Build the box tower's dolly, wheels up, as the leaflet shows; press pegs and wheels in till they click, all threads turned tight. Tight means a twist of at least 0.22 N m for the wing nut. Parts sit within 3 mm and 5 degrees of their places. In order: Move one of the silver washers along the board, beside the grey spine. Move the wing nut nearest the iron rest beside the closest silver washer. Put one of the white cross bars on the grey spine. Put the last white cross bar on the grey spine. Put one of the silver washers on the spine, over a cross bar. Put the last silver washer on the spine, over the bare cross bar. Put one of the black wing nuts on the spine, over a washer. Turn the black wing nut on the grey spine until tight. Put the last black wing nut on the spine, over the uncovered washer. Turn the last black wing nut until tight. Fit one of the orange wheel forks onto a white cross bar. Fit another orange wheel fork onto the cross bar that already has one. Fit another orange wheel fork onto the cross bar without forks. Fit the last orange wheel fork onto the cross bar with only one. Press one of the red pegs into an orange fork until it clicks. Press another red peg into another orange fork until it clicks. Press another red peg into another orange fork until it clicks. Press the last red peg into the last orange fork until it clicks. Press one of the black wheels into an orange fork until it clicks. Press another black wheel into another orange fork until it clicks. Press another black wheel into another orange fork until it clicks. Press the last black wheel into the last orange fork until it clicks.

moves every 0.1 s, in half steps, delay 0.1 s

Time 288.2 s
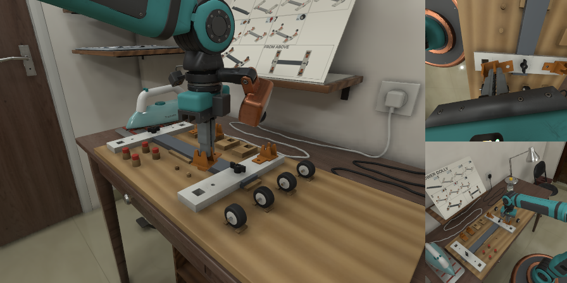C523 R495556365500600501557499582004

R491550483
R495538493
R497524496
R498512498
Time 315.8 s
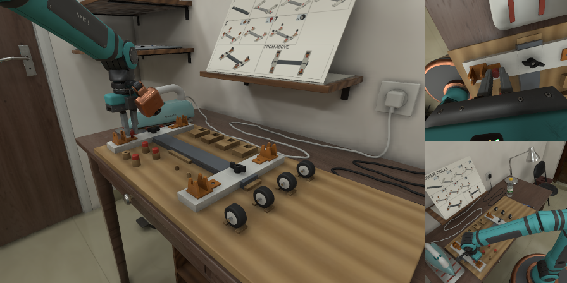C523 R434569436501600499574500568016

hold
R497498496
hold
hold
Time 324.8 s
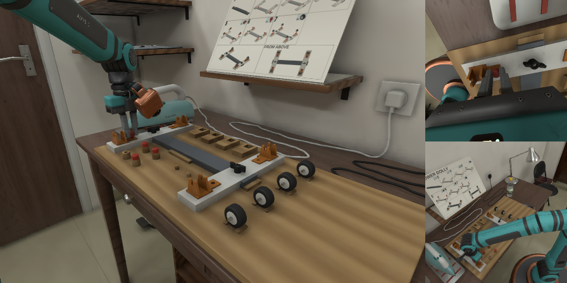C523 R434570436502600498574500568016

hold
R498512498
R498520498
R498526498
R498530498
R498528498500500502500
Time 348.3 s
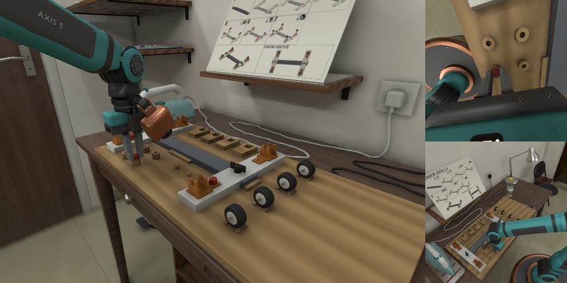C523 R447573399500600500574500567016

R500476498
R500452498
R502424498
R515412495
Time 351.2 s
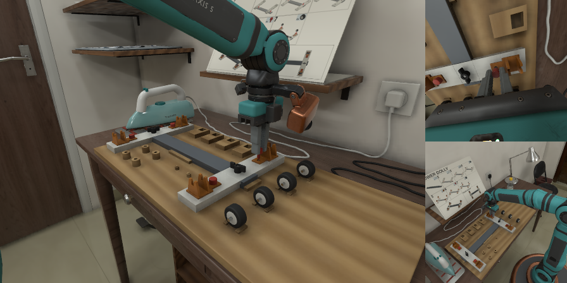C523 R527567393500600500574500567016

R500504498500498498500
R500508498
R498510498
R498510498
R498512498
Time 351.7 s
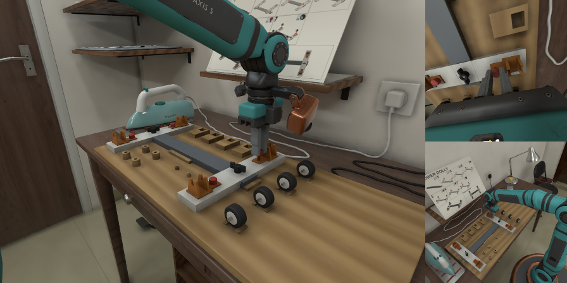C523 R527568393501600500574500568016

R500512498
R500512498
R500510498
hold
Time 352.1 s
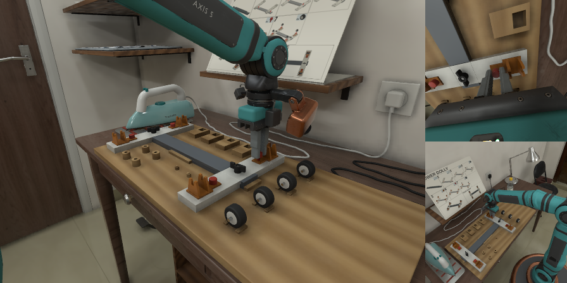C523 R527570393501600500574500568016

hold
hold
R498508498
R498514498
R498520498
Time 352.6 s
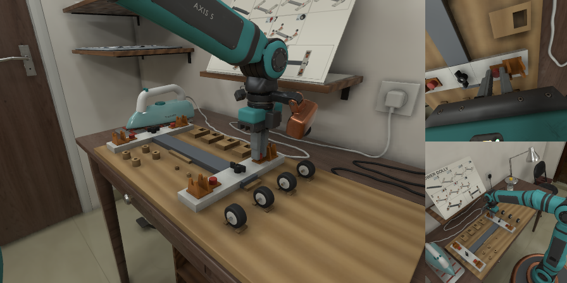C523 R527571393501600500574500568016

R500526498
R500530498
R500528498
R498530498
hold
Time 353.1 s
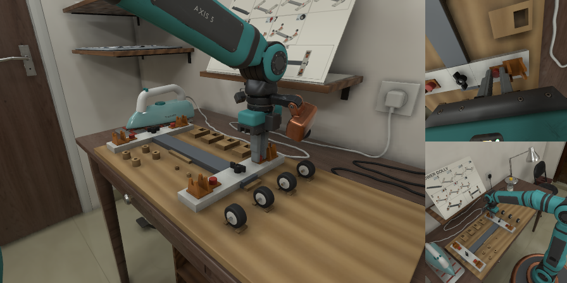C523 R527572393501600500574499568016

hold
hold
hold
R498520498
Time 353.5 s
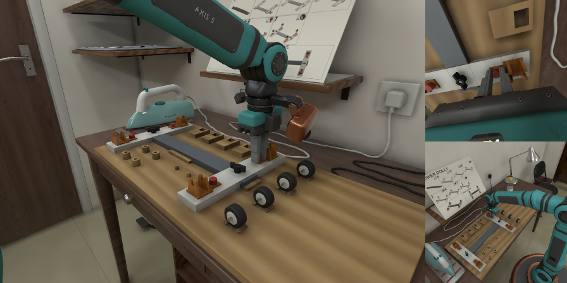C523 R527572393501600500574500568016

R498514498
R498506498
R498500498500500500510
R498498498500500500507
R498498498
R497488496
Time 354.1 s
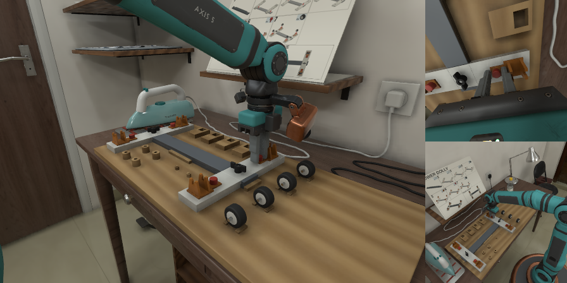C523 R528572393501600500573500568023

R497470496
R497438496
R499412496
R505404483498500498500
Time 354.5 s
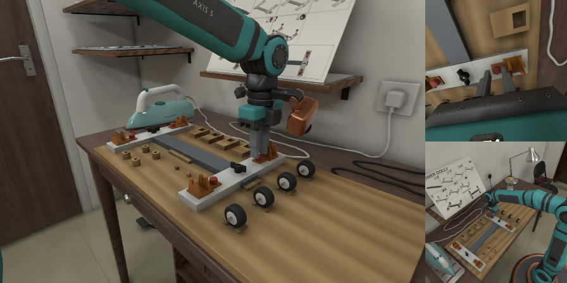C523 R527567392500600500574500568023

R512414465495500495509
R522446439493502493500
R530480418488502490500
R539508400486502488500
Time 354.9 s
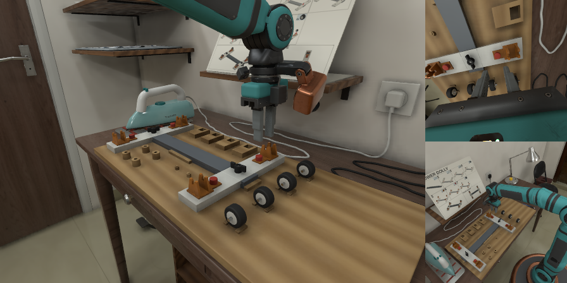C523 R529555387503600497574500568032

R544524391485500486500
R539530400485500486500
R530530418488500490500
R519532446
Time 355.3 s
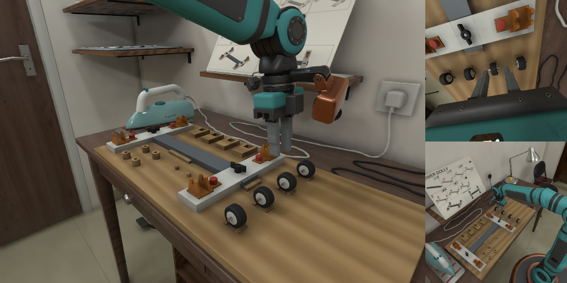C523 R536559371509599490574500567032

R511530470495500495500
R504526485
R501518494
hold
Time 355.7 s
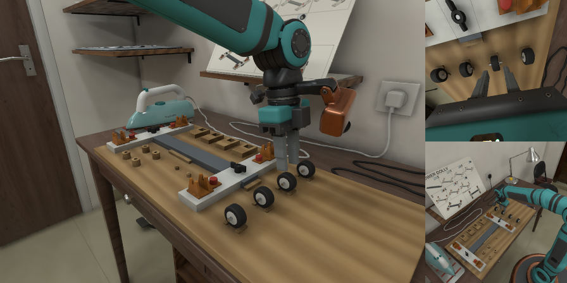C523 R538564366512599487574500567032

R500502500500500500500
hold
R498498498
R498498498
hold
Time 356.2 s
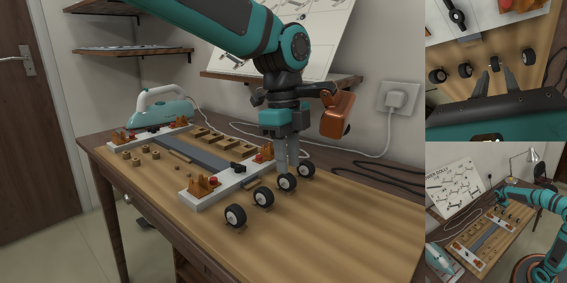C523 R538565366512598487574500567032

R498500500
R498508500
R498516500
R498522498
R498524498
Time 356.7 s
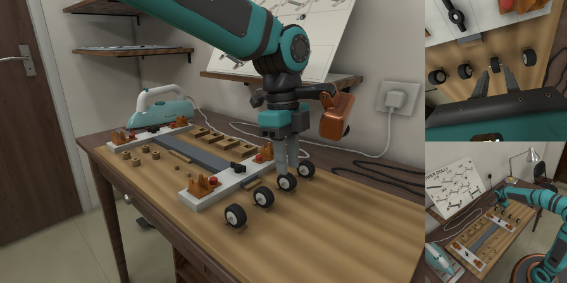C523 R538566366512598487574500567032

R498518498
R500512498
hold
R500502500500500500468
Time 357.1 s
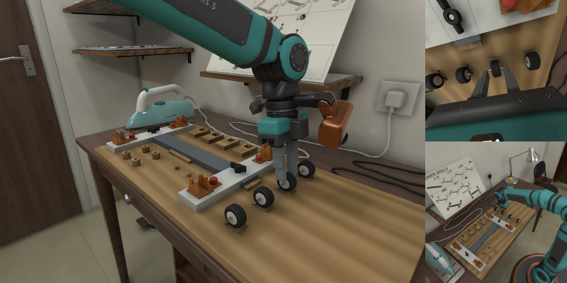C523 R538569366512598487574500567032

hold
R498498500
hold
R498494498
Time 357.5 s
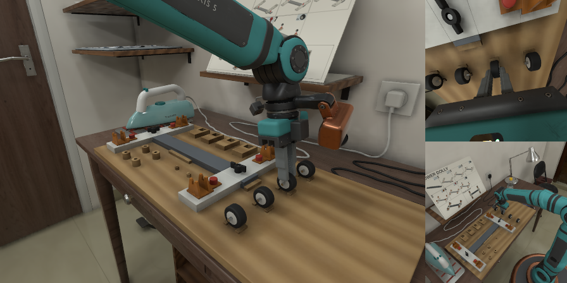C523 R538570366511598487574500567017

R498480498
R496462501500498500500
R486440511500488502500
R472428523499474504500
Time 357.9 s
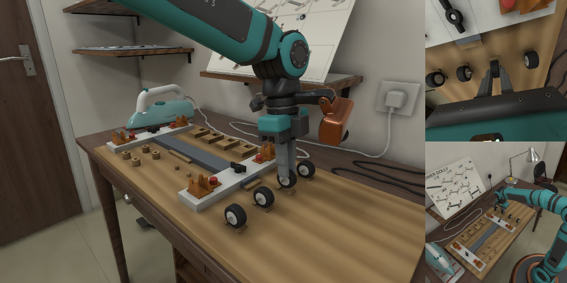C523 R538567366512598487574500568017

R450438539499454508500
R434458554498438513500
R420476567498424514500
R411486574501416516500
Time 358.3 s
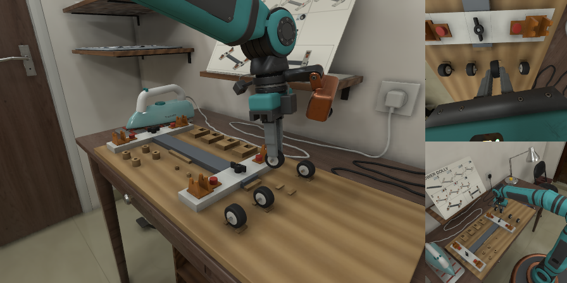C523 R531558373510599489555504583017

R406490577503412516500
R404492578503410516500
R404492580502410514500
R404492580504410513500
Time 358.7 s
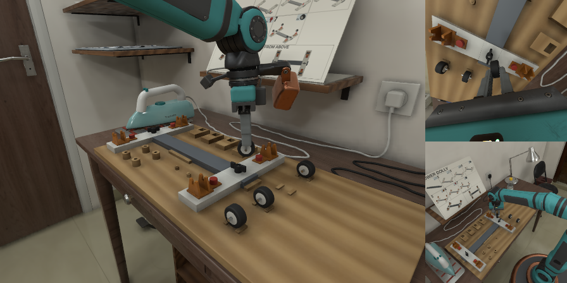C523 R515557386506600493505507600017

R405492582504408511500
R405492582506408511500
R409492585506408511500
R414492588508408511500
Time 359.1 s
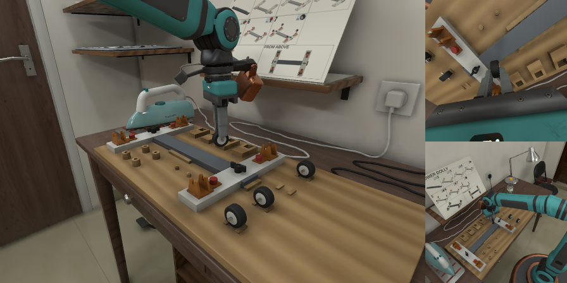C523 R500555399503600497457504590017

R423492597508408509500
R431492603510410508500
R440492610509410507500
R447492613509412507500
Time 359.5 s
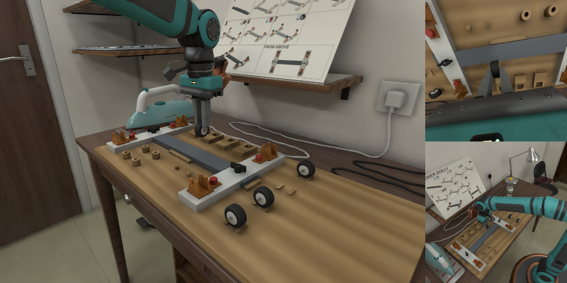C523 R489554414499600501419498559017

R451492616511412506500
R454494620511412504500
R456492621513412504500
R456492621513414502500
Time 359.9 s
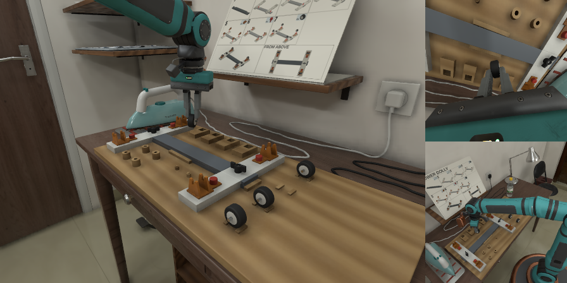C523 R483554430496600504402495521017

R458492619514414502500
R458492619514414502500
R458492619516414499500
R460492619516416499500
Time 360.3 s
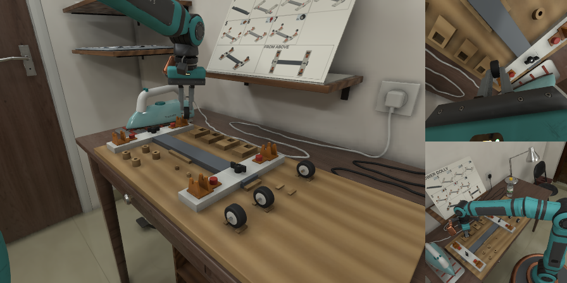C523 R476553451492599509405495469017

R462492606516424497500
R467496591514434498500
R476508561510454498500
R486520537506472499500
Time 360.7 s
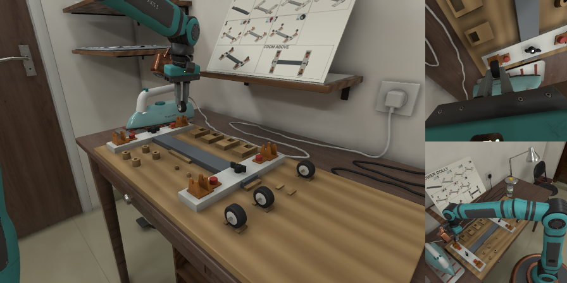C523 R471552466489599512421499439017

R493524517
R497518507502494500500
R498510500
hold
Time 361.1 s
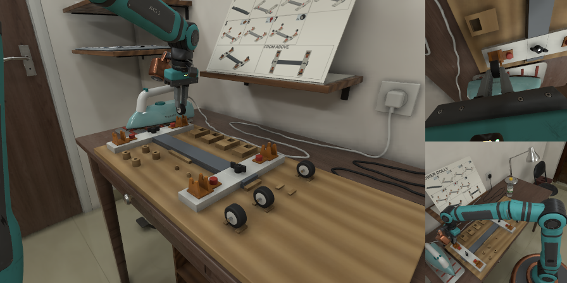C523 R470556469488598513427500432017

hold
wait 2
R498500498
R498504498
R498508498502500500500
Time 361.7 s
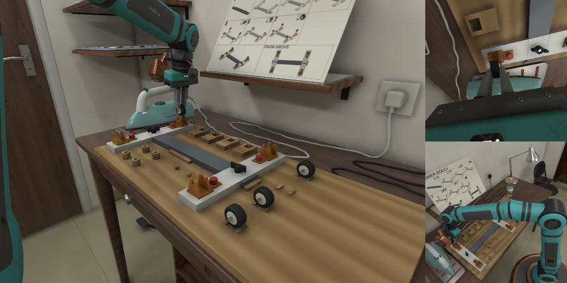C523 R470556469488598513427500432017

R498510498
R500510498
R500512498
R500512498
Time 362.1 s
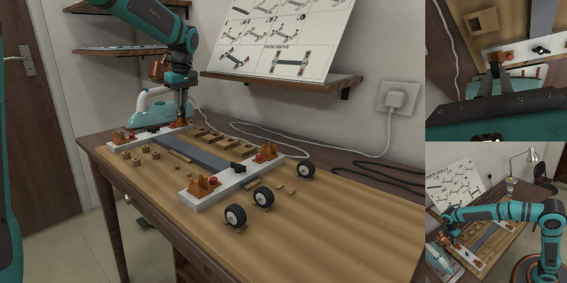C523 R470558469488598514427501432017

R498512498
R498512498
R500512498
R500512498
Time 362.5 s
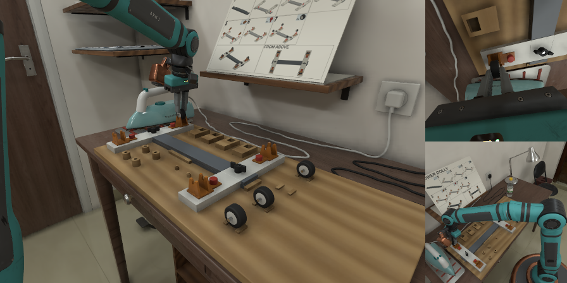C523 R470561469489598514427501432017

R500512498
R500512498
R500512498
R499512496
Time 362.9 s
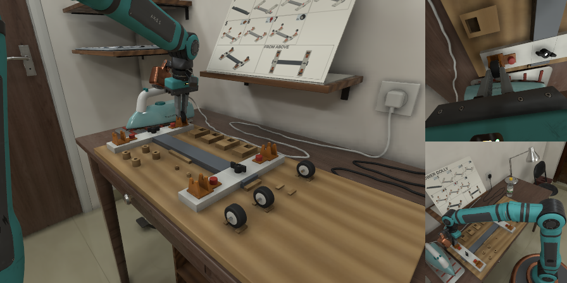C523 R470563469489598514427501432017

R497512496
R497512496
R498516498
R498520498
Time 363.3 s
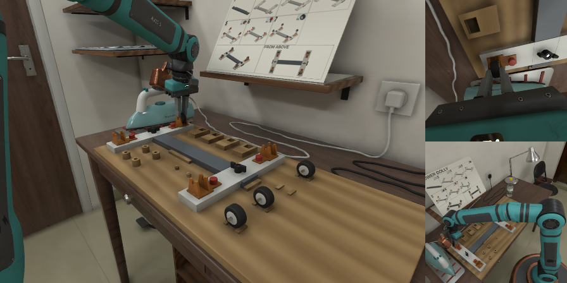C523 R470564469488598514427501432017

R498524498
R498528498
R498532498
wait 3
R498524498
R498516498
R498506498
R498500498498500498511
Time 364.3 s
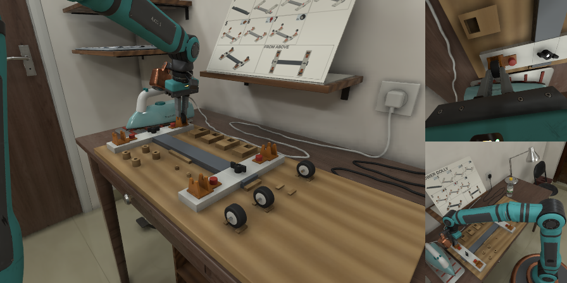C523 R470564469488598514427501432017

R498498498
hold
hold
R497496494
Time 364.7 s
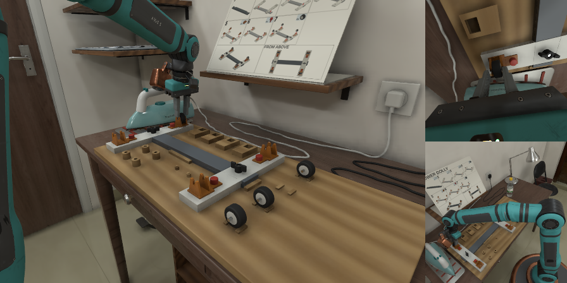C523 R470564469489598513427501432027

R499484494
R505470491500500500504
R520464476
R537468457500500498500
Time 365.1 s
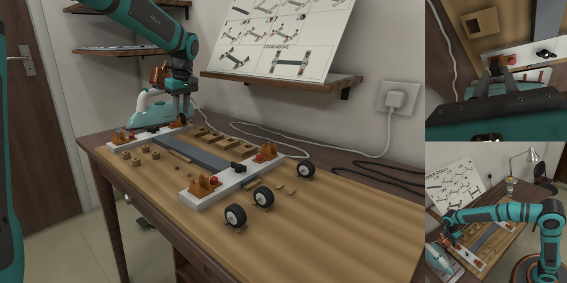C523 R470562469489599513427501432032

R561478431498500498500
R580488411495500497500
R594496396495502497500
R599498391495502495500
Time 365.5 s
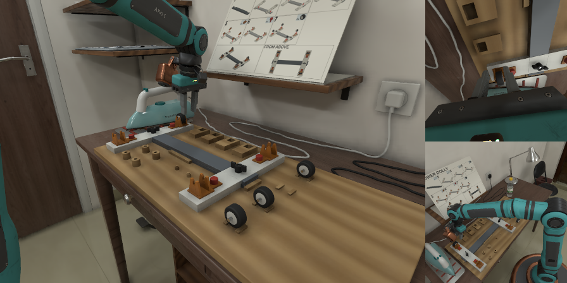C523 R480559459490599512427501432032

R602498387495500495500
R604498385495500495500
R604498385495500495500
R603498383495500495500
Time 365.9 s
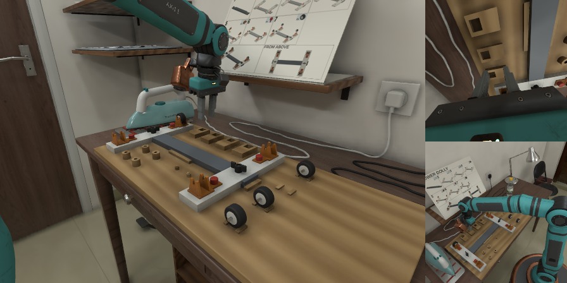C523 R498559439492599510427501432032

R604500385493500495500
R604500385493500495500
R606498384493500495500
R606498384495502495500
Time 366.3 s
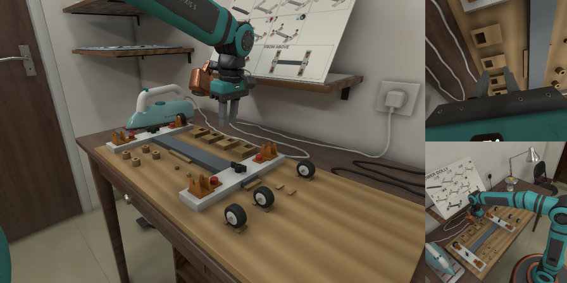C523 R514560422494600507427500432032

R604498385495502495500
R604498385495500495500
R604498385493500495500
R606498384493500493500
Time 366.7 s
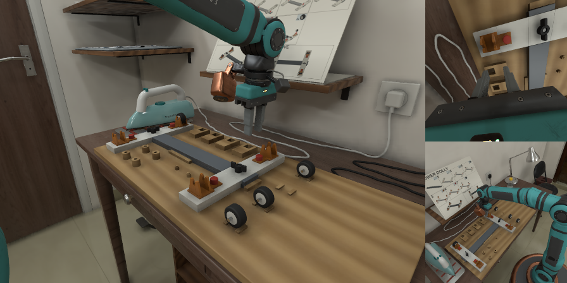C523 R528560407496600505426501432032

R606500384
R602500387493500495500
R592500399495500495500
R577504416495500495500
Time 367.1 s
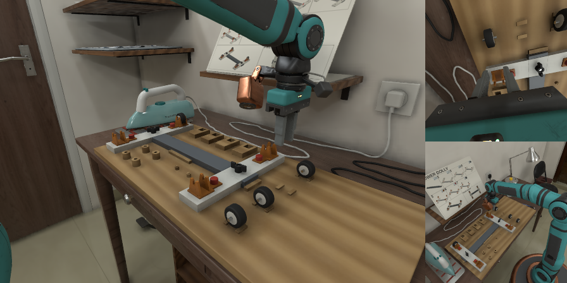C523 R546560387498600502426500432032

R553514440
R530524464
R513524483
R505518493
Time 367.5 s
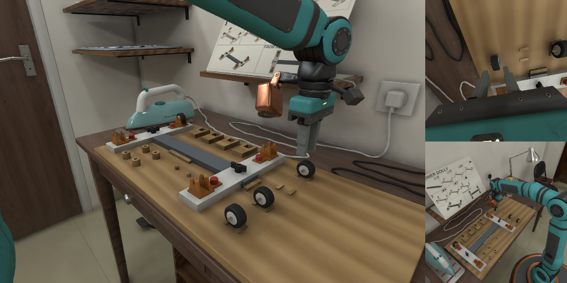C523 R552563380500600501426500432032

hold
hold
hold
hold
R500508498
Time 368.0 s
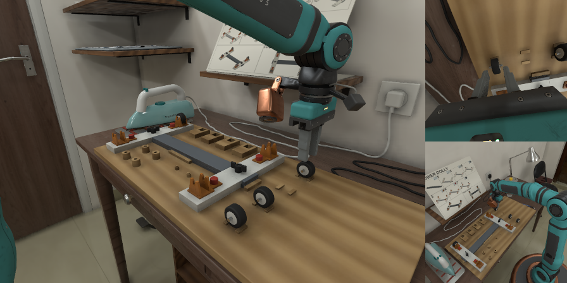C523 R553564380500600500426500432032

R500518498498502500500
R500526498
R500526500
R500520500
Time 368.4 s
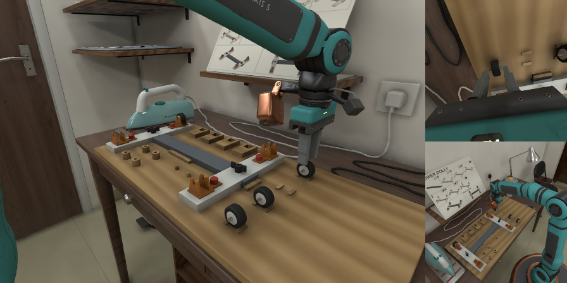C523 R553568380500600500426500433032

R498514498
hold
R498502498
hold
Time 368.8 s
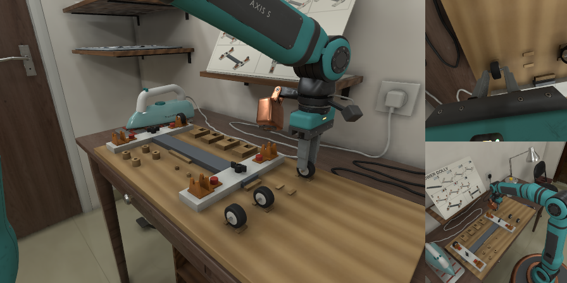C523 R553570380500600500426500433032

R500498500502500500468
hold
hold
R498498498500500500500
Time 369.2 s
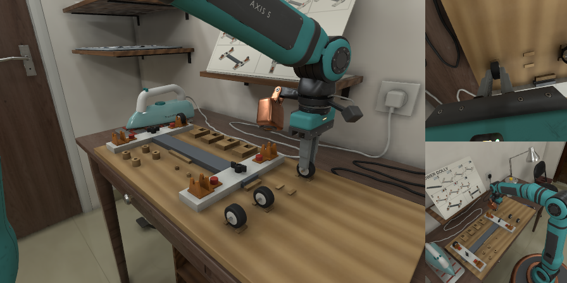C523 R553570380500600500426500433017

R498494498
R496482501
R491466508
R476454524
R459448544
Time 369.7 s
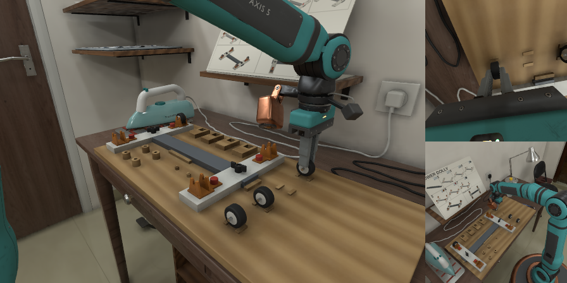C523 R552567380500600500426500433017

R439440567500498500500
R423434584
R423436584
R430448575
